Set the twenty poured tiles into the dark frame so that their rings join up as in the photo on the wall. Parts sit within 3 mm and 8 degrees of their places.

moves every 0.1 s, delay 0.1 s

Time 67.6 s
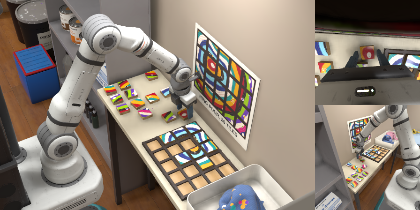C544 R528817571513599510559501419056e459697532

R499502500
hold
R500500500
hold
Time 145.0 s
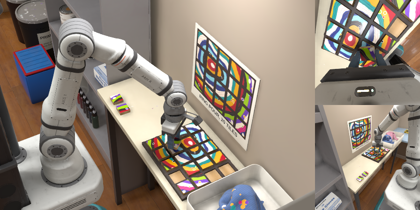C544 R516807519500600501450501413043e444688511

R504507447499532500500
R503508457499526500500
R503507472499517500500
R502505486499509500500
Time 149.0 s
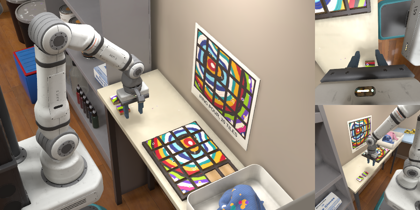C544 R477807562498600502411499455047e425684515

R475509542502501501500
R482509531
R490508519502500501500
R496505509
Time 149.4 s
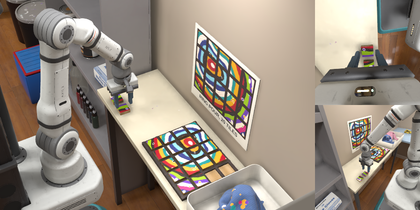C544 R467810578498600503410499456047e428685523

hold
hold
hold
R500507500500500500509
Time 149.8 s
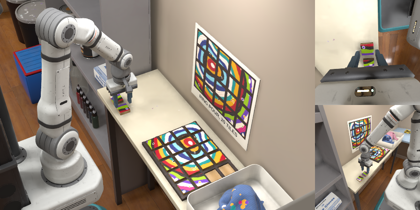C544 R467811580497600504410499456047e429686524

R500513500
R500515500
R500512500
R500509500
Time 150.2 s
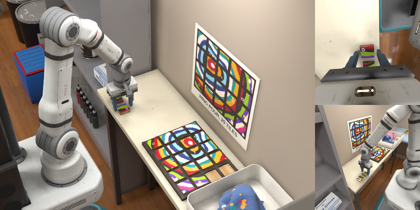C544 R467817579497600504410499456056e432687528

R500505500
R500502500
hold
hold
R500500500500500500479
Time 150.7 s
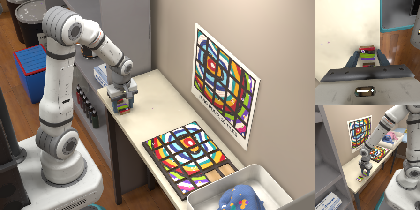C544 R467818580497600504410500456056e432687529

hold
hold
hold
hold
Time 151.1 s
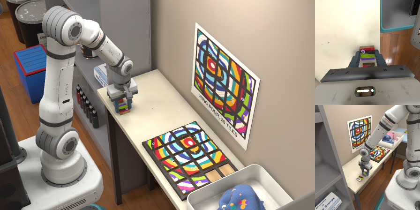C544 R467818580497600504410500456043e432687529

hold
R500499500
R500493500
R500486499
R503482497500497500500
R507481493500493500500
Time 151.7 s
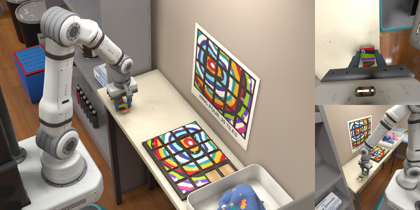C544 R467816579497600504410500456043e431687527

R515482485500484500500
R522485476500475500500
R530490470500468500500
R534495466499463500500
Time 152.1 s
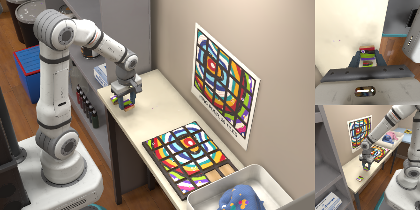C544 R474807571496600505427500432043e428685520

R536499464499461500500
R536500463499461499500
R536501463499460499500
R536500463499460499500
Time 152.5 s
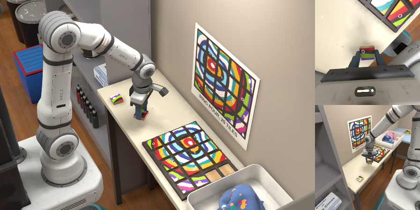C544 R489807556494600502476500403043e434686518

R536501463499460500500
R536500463500460500500
R536500464500460500500
R536500463499461499500
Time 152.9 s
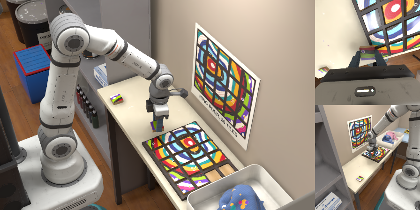C544 R503807542494600500528501404043e440687517

R536501463499461499500
R537501463500460499500
R537501464500460499500
R536500464499460499500
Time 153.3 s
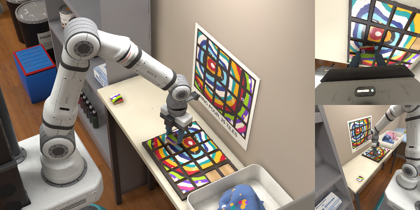C544 R518807526495600497577502436043e449689514

R536500463499460499500
R537501463500460500500
R537503464500461500500
R535504465500462499500
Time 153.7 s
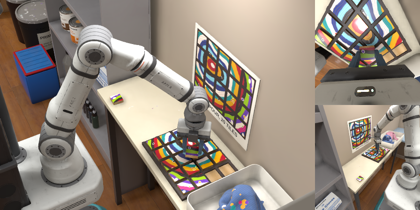C544 R533807510498600496599502490043e458693510

R531506469500466499500
R525508474500472499500
R517507484500481499500
R509505491500490499500
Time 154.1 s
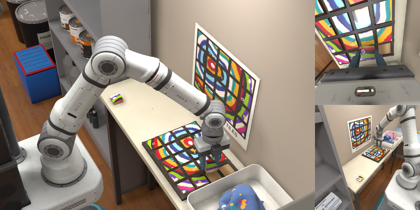C544 R547810495501600497591501542043e469699503

hold
hold
hold
hold
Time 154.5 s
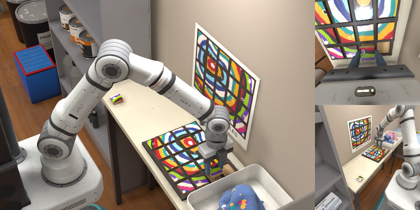C544 R549811494502600497588500547043e470700503

hold
R500506500
R501511500
R501513500
R500511500
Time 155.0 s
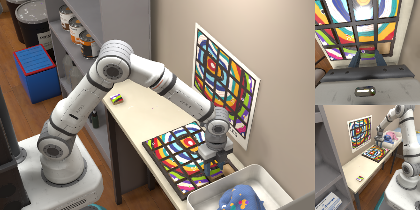C544 R549813494502600497588500547043e471700503

R500508500
R500504500
R500502500
hold
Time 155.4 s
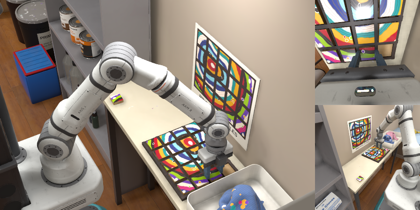C544 R549817494502600497588500547043e473702503

hold
R500500500
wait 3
R500500500500500500510
R500500500500500500504
R500498500
R500493500
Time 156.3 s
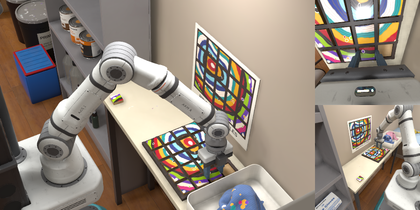C544 R549817494502600497588500547049e473702503

R499488501
R496485504
R490484511
R481485521
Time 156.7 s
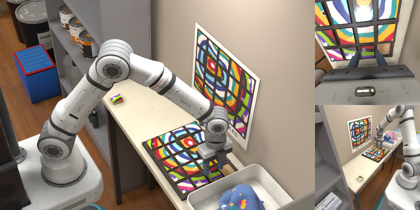C544 R547811496502600497588500547047e469699504

R472488530501500500500
R466493537
R462497541501501501500
R461499543
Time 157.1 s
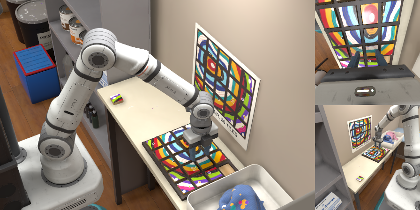C544 R535807509502600497588499547047e460694508

R461499543501501501500
R461500543
R461500543501501501500
R460500543
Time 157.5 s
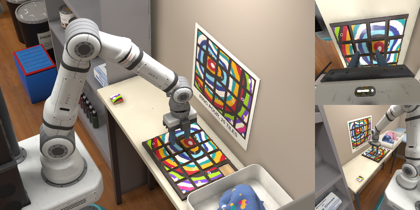C544 R517807530501600498589500545047e446688515

R461500543501501501500
R461500544
R461500544502501501500
R460500544
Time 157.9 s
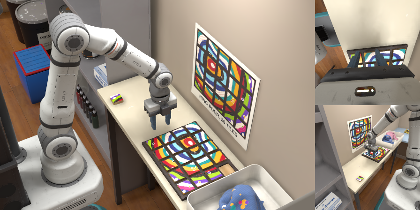C544 R500807549500600499590500544047e436686518

R461499543
R461499544501501501500
R461500544
R461500544501501501500
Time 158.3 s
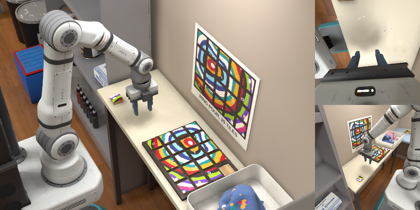C544 R485807566500600499590500543047e432686520

R461501544502501501500
R461503544
R464505541
R469508536501501501500
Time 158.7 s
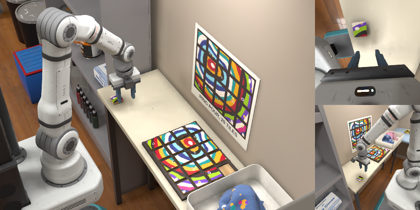C544 R468808584500600500591500542047e429686526

R475509528
R485508518
R493506510501500501500
hold
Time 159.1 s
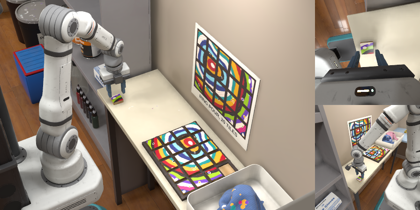C544 R460811594500600500591500542047e429688533

hold
hold
R500506500500500500509
R499512500
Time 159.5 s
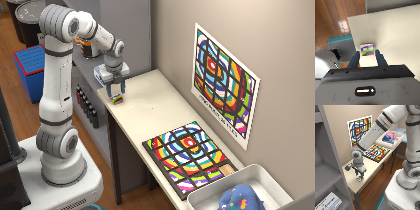C544 R459812595499600501591500542047e429688534

R499514501
R500512501
R500509500
R500506500
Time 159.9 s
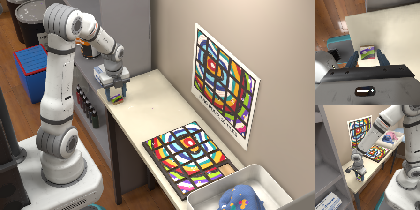C544 R459817595499600501591501542056e431689538

hold
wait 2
R500500500500500500479
hold
hold
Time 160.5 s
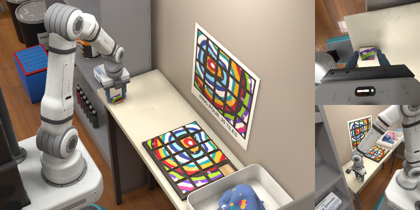C544 R459819595499600501591501542056e432690539

hold
hold
hold
R500496499
R500489499
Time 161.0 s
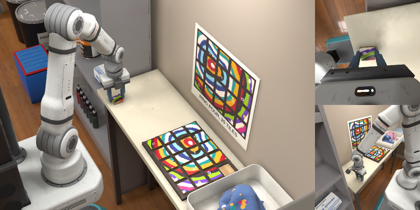C544 R459819595499600501591501542043e432690539

R502484498500502500500
R505481496500505500500
R513481488500511501500
R523483478500520501500
